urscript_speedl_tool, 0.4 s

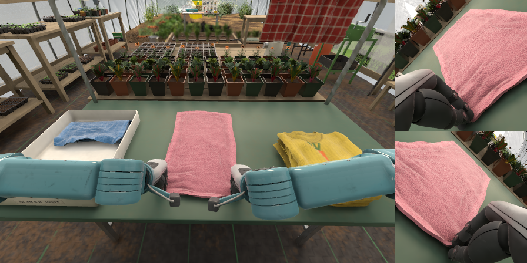R 105 434 244, 0 100 -1, 7 1 100, 0, tips 15 40 125, 21 50 126, 4 49 125. L -103 433 260, 0 100 -1, -6 -1 -100, 0, tips 13 -48 124, 22 -49 125, 3 -44 124. Base. Head 0 40. Camera 452, 0 64 77, 100 0 0

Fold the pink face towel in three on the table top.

speedl(in_tool([0.000, -0.001, -0.021, 0.00, 0.01, 0.00]), a=5) # right
rq_move(255) # right
set_thumb([0.000, 0.000, 0.000]) # right
set_index([0.000, 0.000, 0.000]) # right
set_middle([0.000, 0.000, 0.000]) # right
speedl(in_tool([0.001, 0.005, -0.023, 0.02, 0.00, 0.00]), a=5) # left
rq_move(255) # left
set_thumb([0.000, 0.000, 0.000]) # left
set_index([0.000, 0.000, 0.000]) # left
set_middle([0.000, 0.000, 0.000]) # left
set_base([0.000, 0.000, 0.000])
set_head([0.00, 0.00])
